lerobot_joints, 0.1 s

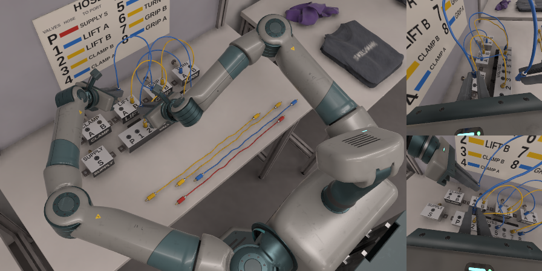R joints 104 7 -105 107 -129 78 101, 678 91 1036, 72 9 -69, 14 -99 1, 13. L joints 90 35 -93 72 -59 49 -44, 803 113 1013, 27 -68 -68, -93 -37 1, 13. Torso joints 699. Base. Camera 91 460 2038, 33 -39 -86, -66 -74 9
{"right_j1.pos": 103.8, "right_j2.pos": 7.0, "right_j3.pos": -105.4, "right_j4.pos": 106.5, "right_j5.pos": -128.6, "right_j6.pos": 77.7, "right_j7.pos": 100.7, "right_grip.pos": 10, "left_j1.pos": 89.7, "left_j2.pos": 35.3, "left_j3.pos": -92.8, "left_j4.pos": 71.8, "left_j5.pos": -58.7, "left_j6.pos": 49.2, "left_j7.pos": -44.1, "left_grip.pos": 10, "t1.pos": 699.3, "forward.pos": 0.0, "left.pos": 0.0, "turn_left.pos": 0.0}

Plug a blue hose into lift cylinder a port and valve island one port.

{"right_j1.pos": 98.2, "right_j2.pos": 3.3, "right_j3.pos": -108.6, "right_j4.pos": 101.9, "right_j5.pos": -134.9, "right_j6.pos": 76.2, "right_j7.pos": 103.2, "right_grip.pos": 0, "left_j1.pos": 85.1, "left_j2.pos": 34.1, "left_j3.pos": -91.8, "left_j4.pos": 68.5, "left_j5.pos": -58.7, "left_j6.pos": 47.0, "left_j7.pos": -48.2, "left_grip.pos": 0, "t1.pos": 699.0, "forward.pos": -0.2, "left.pos": 0.1, "turn_left.pos": 0.0}
